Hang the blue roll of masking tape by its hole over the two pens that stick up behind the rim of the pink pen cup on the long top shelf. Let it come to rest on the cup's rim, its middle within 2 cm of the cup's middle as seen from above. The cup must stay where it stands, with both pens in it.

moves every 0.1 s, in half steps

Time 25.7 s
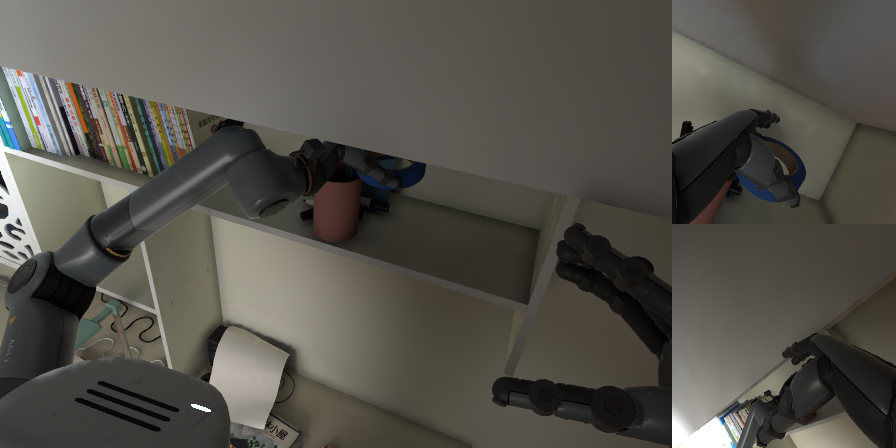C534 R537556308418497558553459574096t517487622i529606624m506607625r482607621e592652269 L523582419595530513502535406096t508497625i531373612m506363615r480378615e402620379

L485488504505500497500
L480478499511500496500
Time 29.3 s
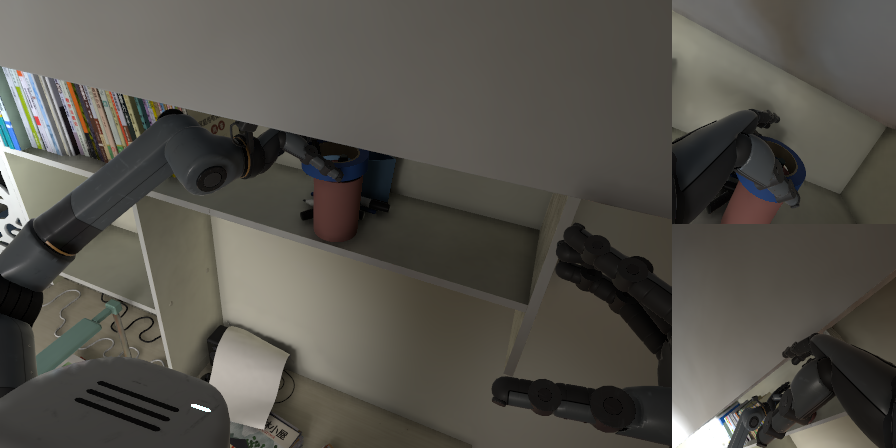C534 R537556308418497558553459574096t517487622i529606624m506607625r482607621e592652269 L501585427593536508500522402096t508497625i531373612m506363615r480378615e386620372

L502510500
L500510500500500502500
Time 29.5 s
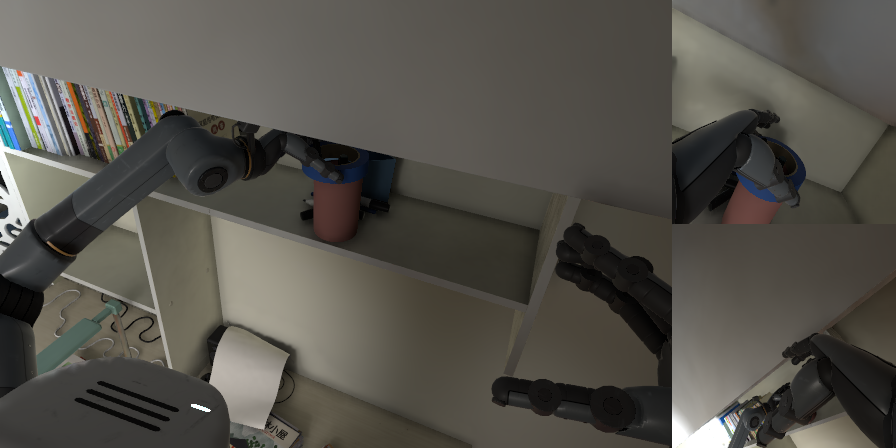C534 R537556308418497558553459574096t517487622i529606624m506607625r482607621e592652269 L501586427593536508500521402096t508497625i531373612m506363615r480378615e386621372

L500508500
L500506500
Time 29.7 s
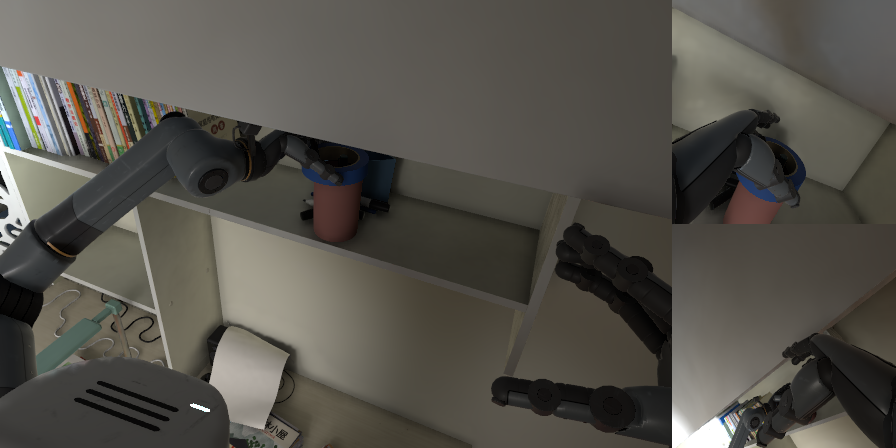C534 R537556308418497558553459574096t517487622i529606624m506607625r482607621e592652269 L501587428593537508500521402096t508497625i531373612m506363615r480378615e386621372

L500504500
L498504500
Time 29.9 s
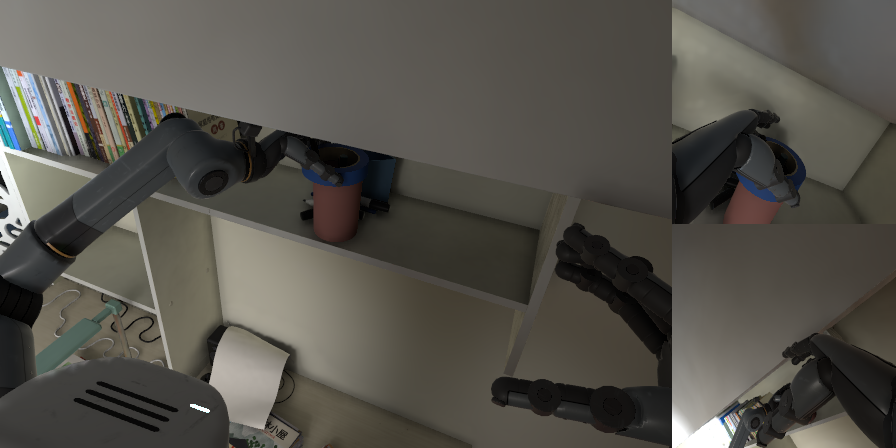C534 R537556308418497558553459574096t517487622i529606624m506607625r482607621e592652269 L501587427593537508500521402096t508496625i531373612m506363615r480378614e386621372

L500506500
L500500500
